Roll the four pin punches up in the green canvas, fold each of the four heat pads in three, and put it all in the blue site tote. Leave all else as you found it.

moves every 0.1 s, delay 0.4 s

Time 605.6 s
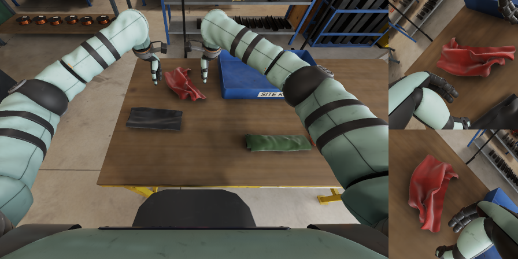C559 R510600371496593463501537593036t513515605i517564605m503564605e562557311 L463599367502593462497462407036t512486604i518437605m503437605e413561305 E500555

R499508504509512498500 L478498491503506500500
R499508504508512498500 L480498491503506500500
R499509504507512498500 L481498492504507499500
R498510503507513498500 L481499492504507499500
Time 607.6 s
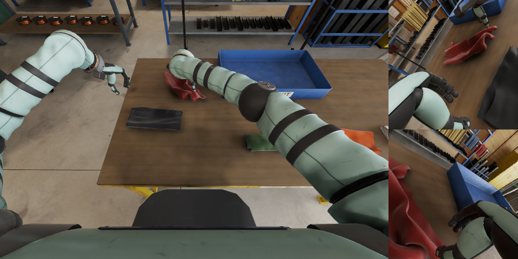C559 R505620380500600503571498570036t513515605i517564605m503564605e537564306 L430600357497599486457486411036t512486604i518437605m503437605e383568281 E500555

R502507499t500501500i500499500m500499500
R502510499t500504500i500496500m500498500
R501510498t500497500i500499500m500499500
R501510498500500501500t500498500
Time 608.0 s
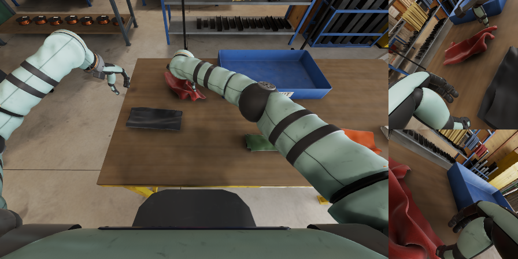C559 R505621380500600503571498570033t513517605i517563606m503562605e537564306 L430600357497599486457486411036t512486604i518437605m503437605e383568281 E500555

R501511498
R501510497
R501509497
R501507497
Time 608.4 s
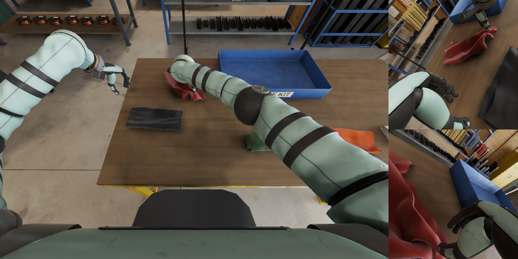C559 R505626381500600503571498570027t513521604i517560605m503560605e534566305 L430600357497599486457486411036t512486604i518437605m503437605e383568281 E500555

R501503496
R502501496
hold
R502499497
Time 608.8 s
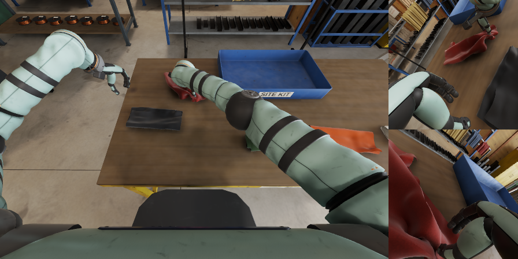C559 R505631381499600503571499570029t513518604i517560605m503560605e528567302 L430600357497599486457486411036t512486604i518437605m503437605e383568281 E500555

Rt499499501
hold
hold
Rt500498500
